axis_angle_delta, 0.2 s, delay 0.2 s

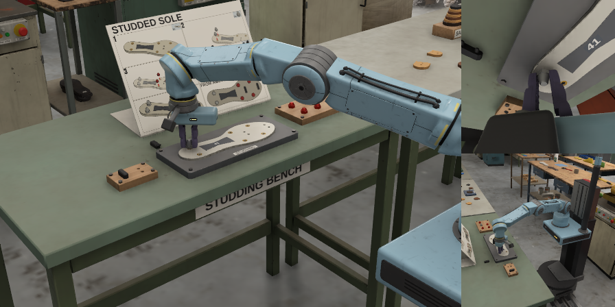R 719 285 920, 0 0 -100, -70 -72 0, 16. Base. Camera -480 1065 1608, 71 -54 -45, -62 -79 -3

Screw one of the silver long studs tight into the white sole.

position: 0.3 -0.6 0.0; rotation: 0.00 0.00 -1.00 48.4; gripper: 0.0
base: 0.0 0.0 0.0
